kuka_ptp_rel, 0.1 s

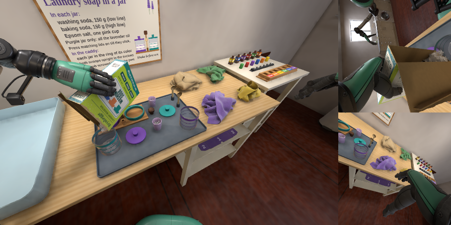R joints 1 67 42 123 83 -94 5, 400 -392 281, 0 1 -100, 97 25 0, 96, tips 15 -12 123, 21 106 124, 4 106 125, -13 107 122, -28 104 102. L joints 34 65 -6 109 113 -76 -103, 496 254 259, 67 -28 -69, 40 92 2, 49, tips 14 -13 124, 22 -77 126, 5 -77 126, -12 -77 122, -27 -77 109. Torso joints 242. Base. Head 3 37. Camera 146 4 497, 71 4 -70, 5 -100 -1

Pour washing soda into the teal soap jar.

R: PTP_REL {A1 0.05, A2 0.51, A3 -0.79, A4 -0.76, A5 -0.01, A6 0.69, A7 -0.21}
L: PTP_REL {A1 7.21, A2 -3.11, A3 -6.29, A4 -3.26, A5 -2.67, A6 -1.18, A7 0.68}
L: GRIP(33.6)
L: SET_thumb({thumb_x 1.2, thumb_y 0.9, thumb_z -0.1})
L: SET_middle({middle_x -0.9, middle_y 0.5, middle_z -0.7})
L: SET_little({little_x 1.0, little_y 1.1, little_z 0.0})
